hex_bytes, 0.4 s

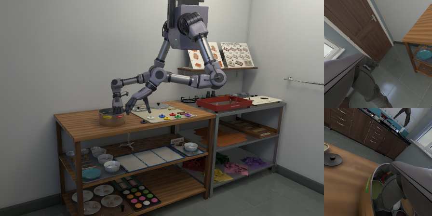R -293 543 1894, 5 100 1, 21 0 -98, 36, tips 15 11 124, 23 78 126, 5 45 62, -12 43 55, -28 40 51. L -114 362 1359, 0 100 0, 98 0 22, 96, tips 15 12 123, 26 -105 124, 5 -106 125, -16 -106 122, -40 -102 103. Base. Camera 593, 1 24 97, 100 -3 0

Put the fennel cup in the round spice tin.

8047FE81F8008008009837FA7C180080182F804800800800800800800800800800800800800800800800000800800800800800800800800800800800800800800800800800800
